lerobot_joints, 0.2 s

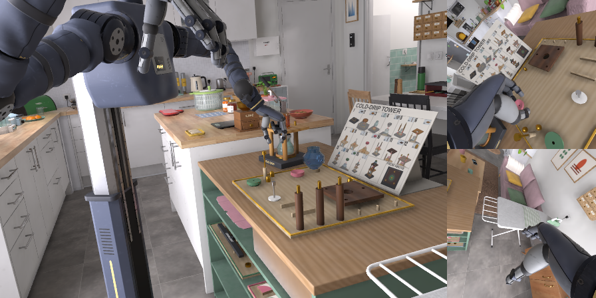R joints -18 69 60 116 81 -98 8, 374 -500 499, 0 0 -100, 100 0 0, 96, tips 15 -12 123, 21 106 124, 4 106 125, -13 107 122, -28 104 102. L joints 77 76 -120 131 13 -56 93, 398 307 191, 0 1 -100, -99 -11 0, 17, tips 15 -25 124, 15 -69 126, 6 -43 74, -10 -40 66, -21 -39 60. Torso joints 875. Base. Camera 564 -992 496, -27 93 -24, 96 25 -9
{"right_j1.pos": -18.3, "right_j2.pos": 69.5, "right_j3.pos": 60.2, "right_j4.pos": 116.4, "right_j5.pos": 81.0, "right_j6.pos": -98.0, "right_j7.pos": 8.4, "right_grip.pos": 100, "right_thumb_x.pos": 14.9, "right_thumb_y.pos": -12.0, "right_thumb_z.pos": 123.1, "right_index_x.pos": 21.1, "right_index_y.pos": 105.7, "right_index_z.pos": 124.2, "right_middle_x.pos": 3.9, "right_middle_y.pos": 106.3, "right_middle_z.pos": 125.3, "right_ring_x.pos": -12.5, "right_ring_y.pos": 106.7, "right_ring_z.pos": 121.6, "right_little_x.pos": -28.2, "right_little_y.pos": 104.4, "right_little_z.pos": 102.2, "left_j1.pos": 76.9, "left_j2.pos": 76.4, "left_j3.pos": -120.0, "left_j4.pos": 130.7, "left_j5.pos": 13.3, "left_j6.pos": -56.1, "left_j7.pos": 93.2, "left_grip.pos": 17, "left_thumb_x.pos": 14.9, "left_thumb_y.pos": -24.7, "left_thumb_z.pos": 124.2, "left_index_x.pos": 15.4, "left_index_y.pos": -69.4, "left_index_z.pos": 125.6, "left_middle_x.pos": 6.2, "left_middle_y.pos": -43.3, "left_middle_z.pos": 74.1, "left_ring_x.pos": -9.7, "left_ring_y.pos": -40.5, "left_ring_z.pos": 65.8, "left_little_x.pos": -21.3, "left_little_y.pos": -39.2, "left_little_z.pos": 59.5, "t1.pos": 874.8, "forward.pos": 0.0, "left.pos": 0.0, "turn_left.pos": 0.0}

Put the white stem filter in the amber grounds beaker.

{"right_j1.pos": -18.3, "right_j2.pos": 69.4, "right_j3.pos": 60.2, "right_j4.pos": 116.5, "right_j5.pos": 81.0, "right_j6.pos": -98.0, "right_j7.pos": 8.3, "right_grip.pos": 100, "right_thumb_x.pos": 14.9, "right_thumb_y.pos": -12.0, "right_thumb_z.pos": 123.1, "right_index_x.pos": 21.1, "right_index_y.pos": 105.6, "right_index_z.pos": 124.2, "right_middle_x.pos": 3.9, "right_middle_y.pos": 106.3, "right_middle_z.pos": 125.3, "right_ring_x.pos": -12.6, "right_ring_y.pos": 106.7, "right_ring_z.pos": 121.6, "right_little_x.pos": -28.2, "right_little_y.pos": 104.3, "right_little_z.pos": 102.2, "left_j1.pos": 73.2, "left_j2.pos": 68.1, "left_j3.pos": -119.8, "left_j4.pos": 129.6, "left_j5.pos": 9.7, "left_j6.pos": -57.4, "left_j7.pos": 95.3, "left_grip.pos": 18, "left_thumb_x.pos": 14.8, "left_thumb_y.pos": -24.8, "left_thumb_z.pos": 124.7, "left_index_x.pos": 15.3, "left_index_y.pos": -69.7, "left_index_z.pos": 125.7, "left_middle_x.pos": 6.2, "left_middle_y.pos": -43.2, "left_middle_z.pos": 74.2, "left_ring_x.pos": -9.8, "left_ring_y.pos": -40.5, "left_ring_z.pos": 65.9, "left_little_x.pos": -21.1, "left_little_y.pos": -39.2, "left_little_z.pos": 59.6, "t1.pos": 875.1, "forward.pos": 0.0, "left.pos": 0.0, "turn_left.pos": 0.0}
